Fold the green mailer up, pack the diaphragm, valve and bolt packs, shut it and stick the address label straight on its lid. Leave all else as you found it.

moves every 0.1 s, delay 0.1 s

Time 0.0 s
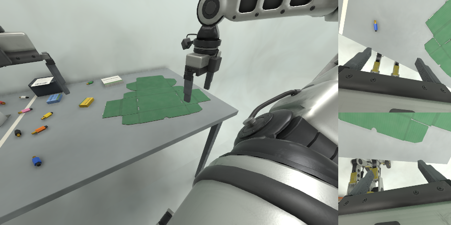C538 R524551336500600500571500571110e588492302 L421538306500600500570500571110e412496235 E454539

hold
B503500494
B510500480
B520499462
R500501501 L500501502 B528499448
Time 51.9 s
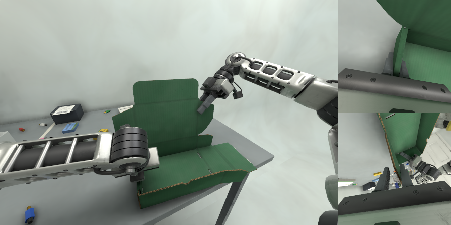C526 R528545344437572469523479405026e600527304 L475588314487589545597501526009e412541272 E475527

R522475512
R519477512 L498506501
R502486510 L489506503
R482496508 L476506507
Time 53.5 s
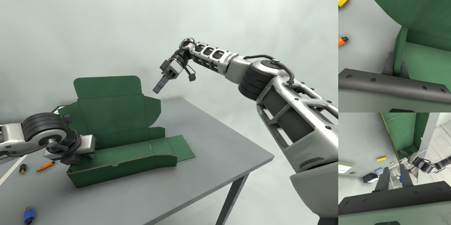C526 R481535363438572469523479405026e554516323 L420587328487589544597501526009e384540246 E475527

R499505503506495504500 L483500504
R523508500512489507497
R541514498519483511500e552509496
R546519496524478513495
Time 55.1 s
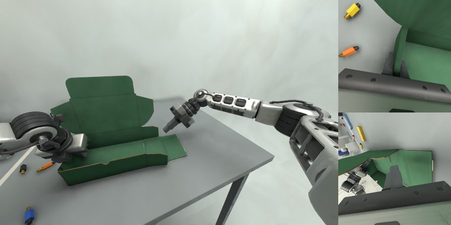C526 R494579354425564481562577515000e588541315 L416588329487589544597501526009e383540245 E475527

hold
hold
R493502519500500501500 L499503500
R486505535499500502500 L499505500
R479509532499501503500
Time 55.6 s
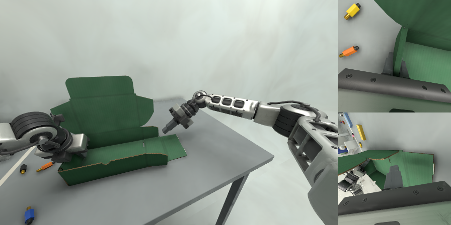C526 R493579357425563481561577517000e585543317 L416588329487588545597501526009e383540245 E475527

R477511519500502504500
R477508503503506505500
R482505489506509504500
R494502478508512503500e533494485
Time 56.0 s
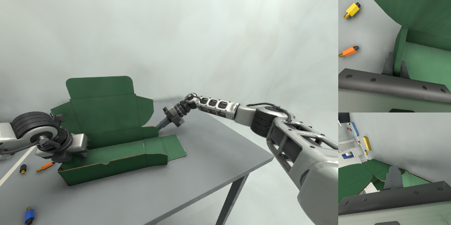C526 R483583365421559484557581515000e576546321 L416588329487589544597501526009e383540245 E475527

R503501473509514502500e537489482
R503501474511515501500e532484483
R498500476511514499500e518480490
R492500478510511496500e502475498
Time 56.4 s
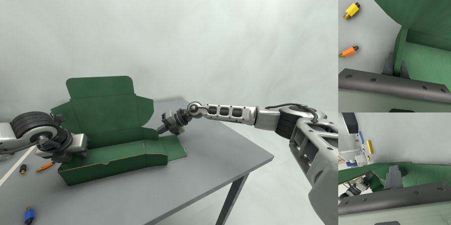C526 R482583354419558512559579515000e590540314 L416588329487589544597501526009e383540245 E475527

R489500481509507492500e493475504
R488500483509506490500
R491499490507505492500
R496499496
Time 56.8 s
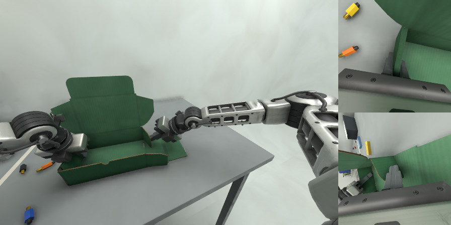C526 R479583347427563527568571518000e587533315 L416588329487589544597501526009e383540245 E475527

hold
hold
R498500500500501499500
R491501495503502493500
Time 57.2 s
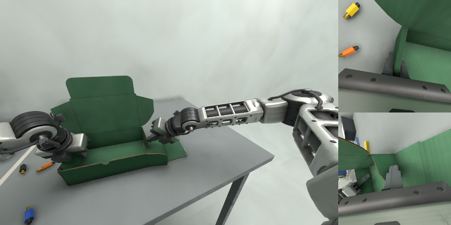C526 R478583346430564531570569519000e586532316 L416588329487589544597501526009e383540245 E475527

R484501490506502487500
R478500490508502483500
R475499494509502481500
R474499500508502481500e442477511
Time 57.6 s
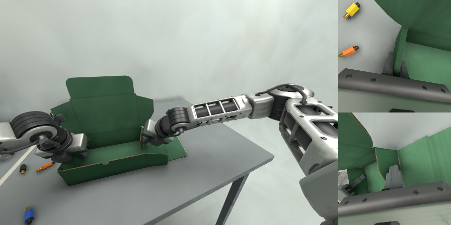C526 R472583343442572538581555521000e575529321 L416588329487589544597501526009e383540245 E475527

R474500507508501481500
R476500513507501481500
R479500516505501483500
R487500511503500490500
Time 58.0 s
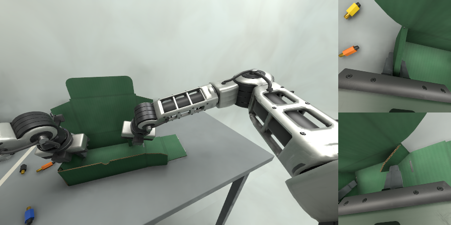C526 R461583345465581547593527524000e551521324 L416588329487589544597501526009e383540245 E475527

R498500502
R513497489495499501500
R523492478489498503500
R520484470487497505500
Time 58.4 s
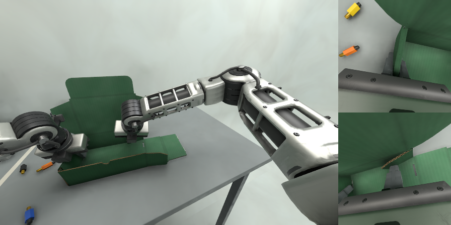C526 R462582345471584545595520524000e550519324 L416588329487589544596501527009e383540245 E475527

R510477465487497505500
R499471464488497505500
R492470464490497505500
R487474462490497507500e500489496
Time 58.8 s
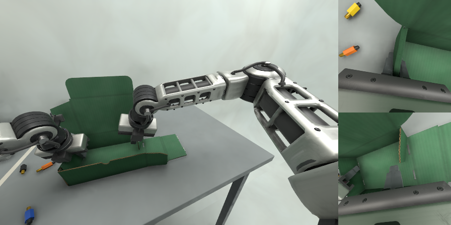C526 R465573332464588530592530524000e556517323 L416588329487589544596501527009e383540245 E475527

R483481460490497509500
R479487459490497511500
R477493459491497512500
R477501464492497513500
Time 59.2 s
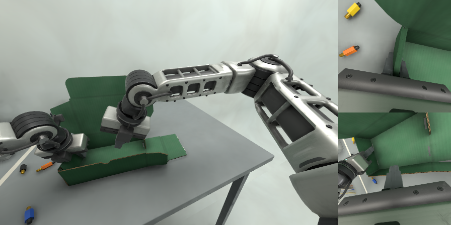C526 R457564313449585515585547522000e554514322 L416588329487589544596501527009e383540245 E475527

R477509470493498512500
R479517479495498509500
R481522487497499505500
R485522498
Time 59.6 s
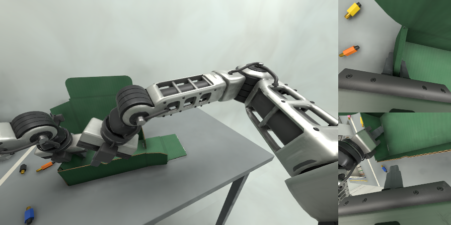C526 R449567302438578507577560520000e550519324 L416588329487589544596501527009e383540245 E475527

R489519506500500501500
R493512511e496505501
R495504513
R497500513
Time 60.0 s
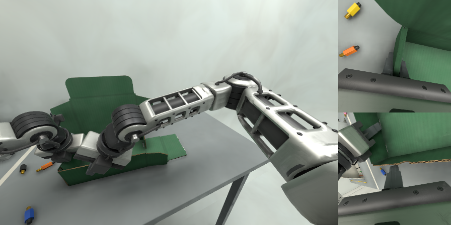C526 R443575304436577506576562520000e546523325 L416588329487589544596501527009e383540245 E475527

R498500513
R498500509 L500507501
L501510500
L501512499
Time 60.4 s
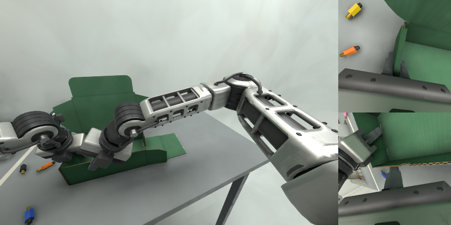C526 R443575307436577505576562520000e546524325 L416588329486589544596502528009e383540245 E475527

L501515499
L501518499
L501520499
hold
L501521499
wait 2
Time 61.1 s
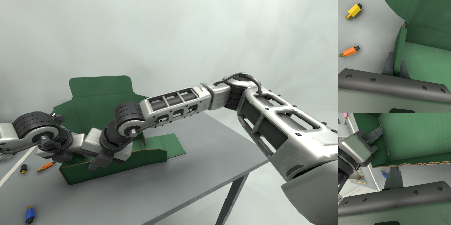C526 R442575307436577505576562520000e546524326 L415588330486589544596502528009e383541246 E475527

R508501499500500499500 L501517499
R519502493500498497500 L501513499
R531503490500497495500 L501509499
R539505494500498493500 L502505499
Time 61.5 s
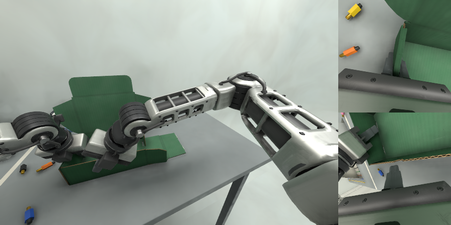C526 R450576304439579504578559522000e552523325 L416588329486589544596502528009e383540245 E475527

R546507501499498491500
R549508506499498491500e539497493 L501504500
R550509510499498491500
R549511513499498491500
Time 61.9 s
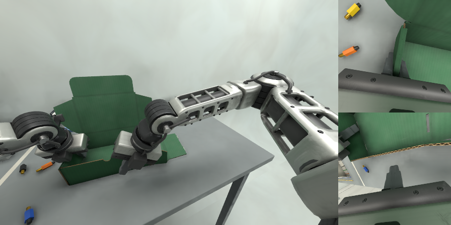C526 R468578305447585502583551523000e564522323 L416588329486589544596501527009e383540245 E475527

R545511514499498490500
R540511515499499490500
R534512516500499493500
R528513518500500496500
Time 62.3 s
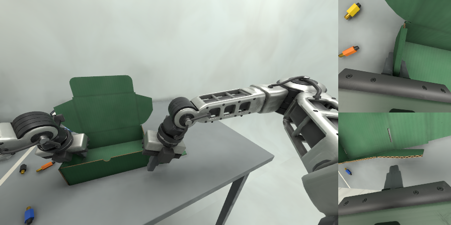C526 R488583312459591500588540524000e582526317 L416588329487589544596501527009e383540245 E475527

R518510523
R508506530501500499500e506502497
R498503534e496498502
R489501535
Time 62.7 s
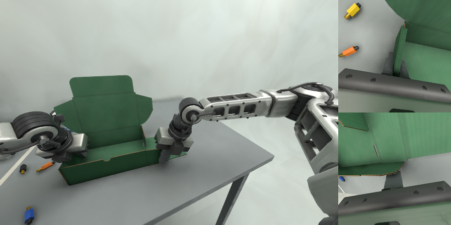C526 R492586324461592500589538525000e585528316 L416588329486589544596501527009e383540245 E475527

R479500531500500498500
R471500525500500496500
R465500513501500493500
R463500501501500489500
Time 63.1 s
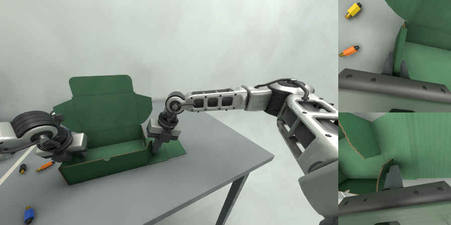C526 R483586334465594499591534525000e575527320 L416587329486589544596502527009e383540245 E475527

R464500491500499487500
R467500484498499487500
R474501475498499488500e453489500
R482502470500500491500e464488497
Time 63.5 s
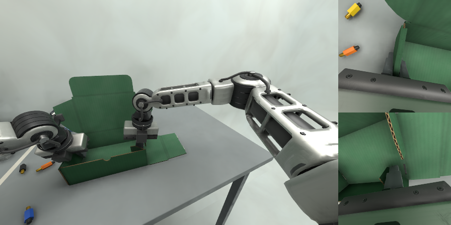C526 R467586327485599497595515526000e547522325 L416588329486589544596502527009e383540245 E475527

R491502480501500495500 L500504500
R498501494
R506498509500500503500
R512495518501500507500
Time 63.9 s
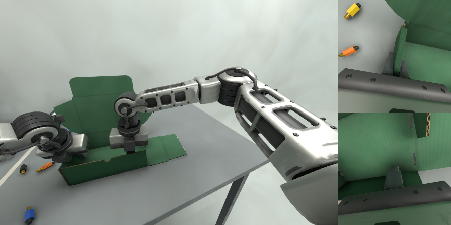C526 R466586324488599498596512526000e544520324 L416588329487589544596501527009e383540245 E475527

R515488525501501508500
R514479526501504506500
R506469519499514501500
R498464510497525495500
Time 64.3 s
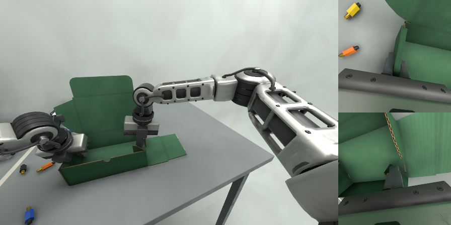C526 R471580332480598500596520521000e553521324 L416588329487589544596501527009e383540245 E475527

R495467504495533492500
R497474503495537492515e481478492
R502483505495538494500e487483493
R505489507496538495531e492488494
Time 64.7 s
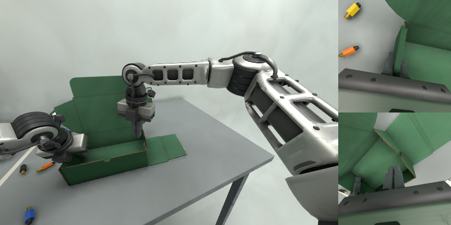C526 R470567335490599501596510472014e547512322 L416588329487589544596501527009e383540245 E475527

R508495507496539495500e496492496
R508498506497539496522e498493497
R508502506499539497500e500493497
R507504505500538497514
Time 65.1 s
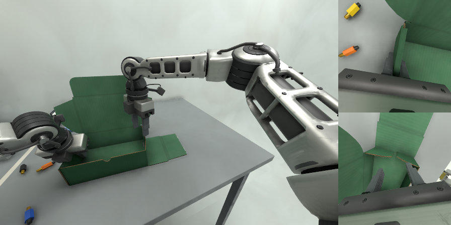C526 R474565338497600500560502420055e545507319 L416588329487589544596501527009e383540245 E475527

R506506503500532498500
R504506502500525499500
R502504502500515499500
hold
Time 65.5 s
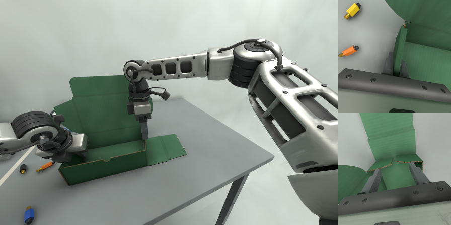C526 R476567339499600501526501404069e545506319 L416588329487589544596501527009e383540245 E475527

hold
hold
R500507500
R500514500
